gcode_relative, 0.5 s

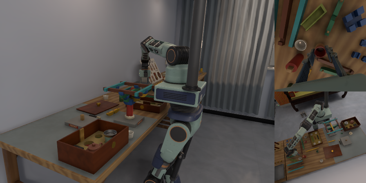R 462 -513 845, -1 0 -100, -78 -63 1, 43. Base. Camera -245 1054 1273, 43 -87 -25, -89 -45 3

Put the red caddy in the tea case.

G91 G1 X-2.8 Y11.2 Z53.6 A0.0 B-0.1 C0.2 S33.3
